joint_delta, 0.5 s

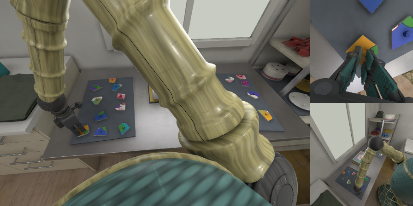R joints 135 -13 31 110 -29 -28 -49, 599 122 825, 0 1 -100, -96 -28 0, 12. Torso joints 585. Base. Head -32 50. Camera 117 -40 1429, 55 -34 -77, -52 -85 0

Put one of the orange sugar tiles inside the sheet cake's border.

R602565496554561451563498 B500500500
